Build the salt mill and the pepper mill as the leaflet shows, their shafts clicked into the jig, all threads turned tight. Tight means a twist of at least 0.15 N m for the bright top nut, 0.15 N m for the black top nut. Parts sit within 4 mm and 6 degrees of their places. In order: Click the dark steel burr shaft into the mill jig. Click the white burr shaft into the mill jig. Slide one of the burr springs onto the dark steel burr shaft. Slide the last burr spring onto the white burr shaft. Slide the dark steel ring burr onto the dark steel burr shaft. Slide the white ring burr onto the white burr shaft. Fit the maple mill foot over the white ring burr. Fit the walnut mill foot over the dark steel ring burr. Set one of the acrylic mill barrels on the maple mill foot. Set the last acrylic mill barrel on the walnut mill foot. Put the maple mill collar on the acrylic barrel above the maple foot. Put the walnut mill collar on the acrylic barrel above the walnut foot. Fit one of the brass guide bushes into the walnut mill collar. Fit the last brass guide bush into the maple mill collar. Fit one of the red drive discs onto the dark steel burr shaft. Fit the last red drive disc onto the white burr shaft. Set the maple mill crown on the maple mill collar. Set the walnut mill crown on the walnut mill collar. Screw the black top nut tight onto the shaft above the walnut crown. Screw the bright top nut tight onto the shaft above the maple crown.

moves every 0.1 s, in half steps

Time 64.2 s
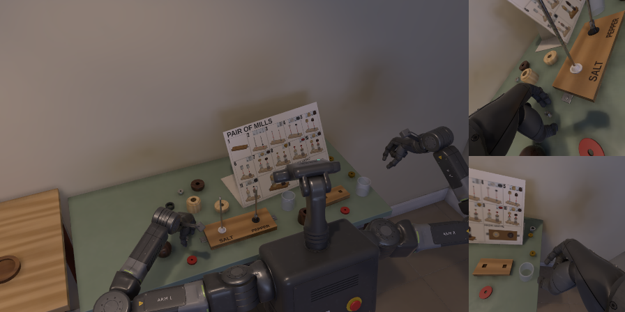C539 R636748542461592497492500600016t515525624i515569625m506544574r490540566l479539559e687749462 L456787488500600500478500402043t515482624i524424625m507423625r490460566l478461559e422749392

hold
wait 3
L500490500
L500478500
L500460500
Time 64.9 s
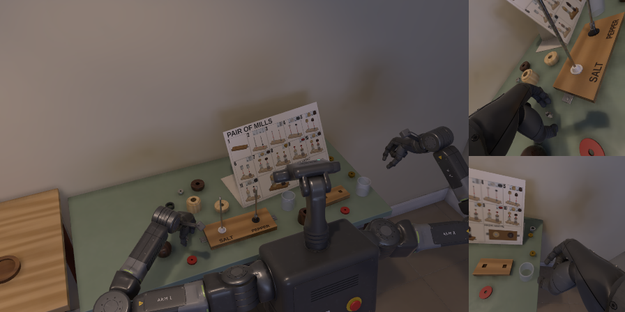C539 R636748542461592497492500600016t515525624i515569625m506544574r490540566l479539559e687749462 L456786488500600500478500402044t515483624i524424625m507424625r490460566l478461559e422749393

L500450500
L498454500
L498466498
L498482498
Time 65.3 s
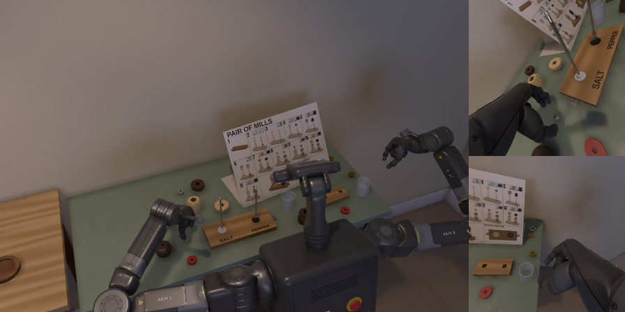C539 R636748542461592497492500600016t515525624i515569625m506544574r490540566l479539559e687749462 L456778488500600500478500402044t515483624i524424625m507424625r490460566l478461559e422749394

hold
hold
L500498500
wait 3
L498512500t500495500i500504500m500505500
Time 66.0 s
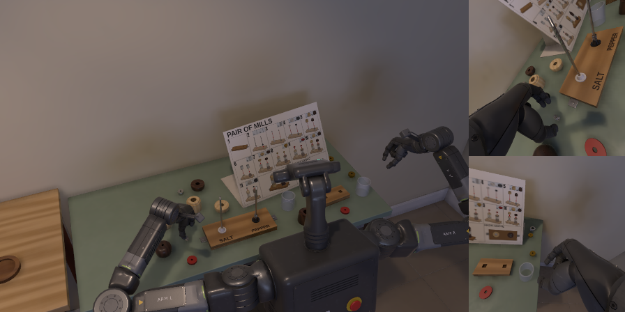C539 R636748542461592497492500600016t515525624i515569625m506544574r490540566l479539559e687749462 L456777488500600500478500402044t515483624i524424625m507424625r490460566l478461559e422749395

L496526501
L494542501i500504500m500505500
L494546499t499496500i500504500m500505500
L494540499t499496500i500504500m500505500
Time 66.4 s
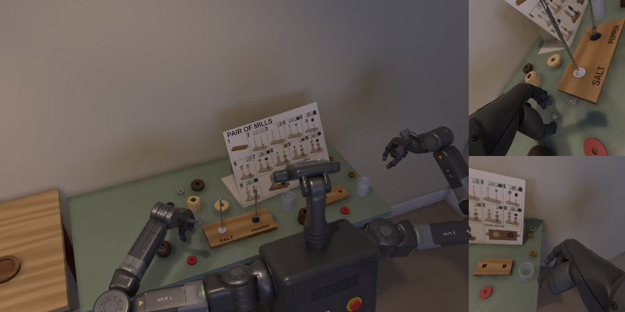C539 R636748542461592497492500600016t515525624i515569625m506544574r490540566l479539559e687749462 L455784488500600500478500402034t515478624i524428625m507430625r490460566l478461559e422749393

L496528499i500504500m500505500
Lt500496500i500504500m500505500
L498504500t500496500i500504500m500505500
Lt500496500i500504500m500505500
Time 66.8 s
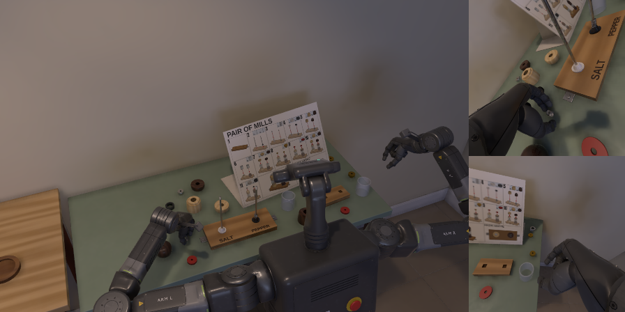C539 R636748542461592497492500600016t515525624i515569625m506544574r490540566l479539559e687749462 L455787488500600500478500402024t515473624i524434625m507436625r490460566l478461559e422750392

Lt500496500i500504500m500505500
Lt500496500i500504500m500505500
Lt500496500i500504500m500505500
Lt500496500i500504500m500506500
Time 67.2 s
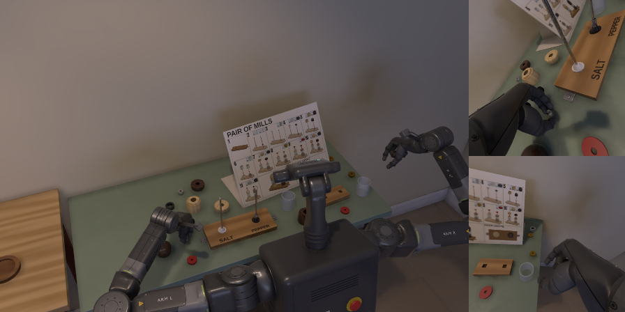C539 R636748542461592497492500600016t515525624i515569625m506544574r490540566l479539559e687749462 L455787488500600500478500402014t515469624i524438625m507442626r490460566l478461559e422750392

Lt500496500i500504500m500506500
Lt500496500i500504500m500506500
Lt500496500i500504500
Lt500495500i500505500
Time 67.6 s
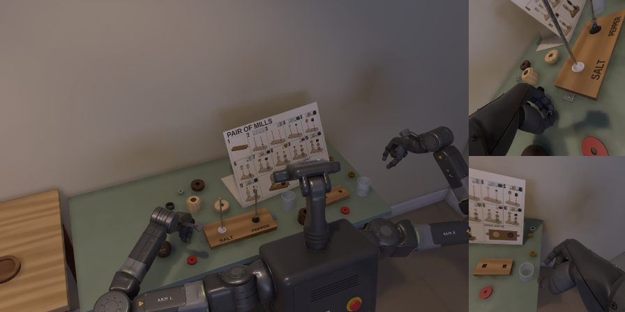C539 R636748542461592497492500600016t515525624i515569625m506544574r490540566l479539559e687749462 L455787488500600500478500402005t515465625i524442625m507449626r490460566l478461559e422750392

Lt500497499i499501500m499502499
Lt501494498i499502499m499503498r500500497l501500498
L500496500
L500488500t501493498i499506498m500504499r500500497l501500497
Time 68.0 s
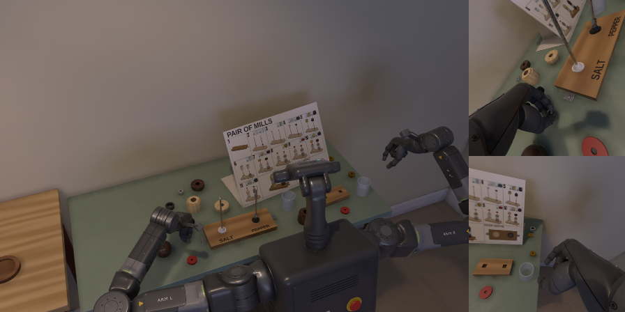C539 R636748542461592497492500600016t515525624i515569625m506544574r490540566l479539559e687749462 L455787488500600500478500402001t515463624i524442626m506451624r490460564l479461558e422750392

L502472500m500502500r500500497
L506454501t501495499m500502500r500500497l500500498
L517434505500502500500l500500498e493492525
L531416508e492488543
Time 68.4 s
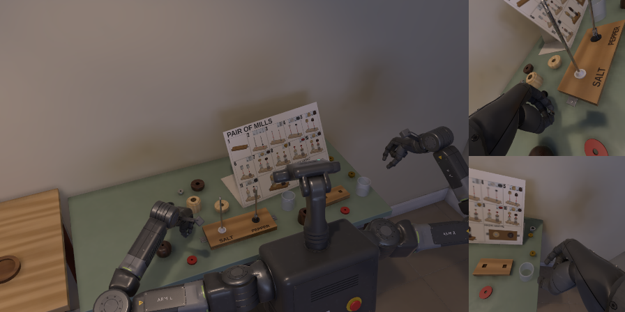C539 R636748542461592497492500600016t515525624i515569625m506544574r490540566l479539559e687749462 L456780489500600500478500402000t515463624i524443626m506453624r490460561l479460555e422749395

L544404512500504500500t502494498r500499498l500499498
L552400514500504500500
L556398517500506500500
L556398517500506500500
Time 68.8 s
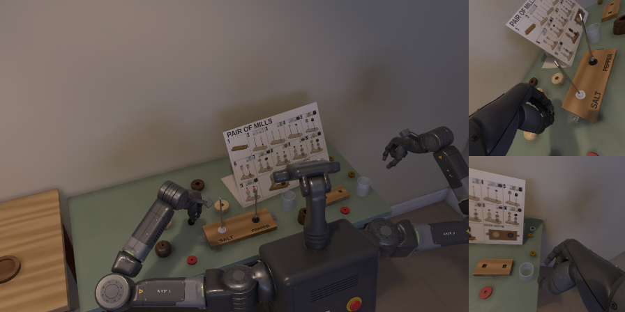C539 R636748542461592497492500600016t515525624i515569625m506544574r490540566l479539559e687749462 L466761491500600500475500403000t515463624i524443626m506453624r490459559l479459554e420746409

L558398517
L560400515500504500500e513450592
L563406514500506500500e519444585
L561422509500508500500
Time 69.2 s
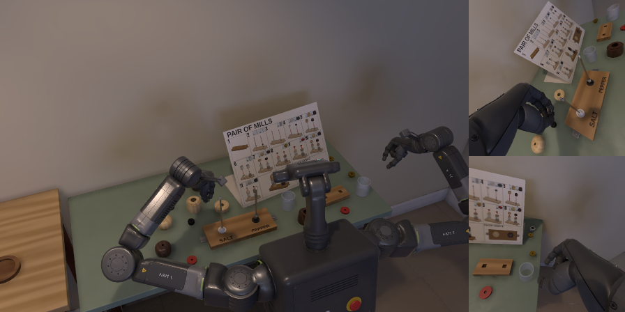C539 R636748542461592497492500600016t515525624i515569625m506544574r490540566l479539559e687750462 L477742495500600500472500404000t515463624i524443626m506453624r490459559l479459554e423738427

L552452506
L536484501500504498500
L520508500500504498500
L507514497
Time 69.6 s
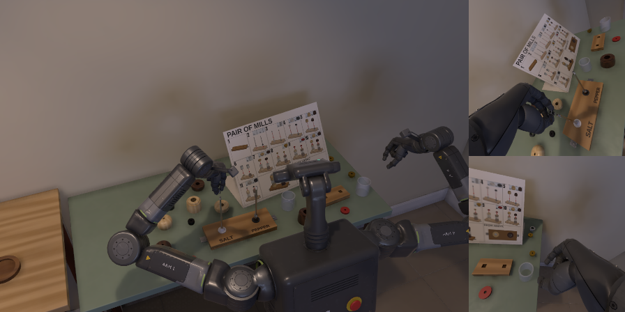C539 R636748542461592497492500600016t515525624i515569625m506544574r490540566l479539559e687750463 L485737496500600500469500405000t515463624i524443626m506453624r490459559l479459554e425734434

L500510498
L498504498
L498502498
hold
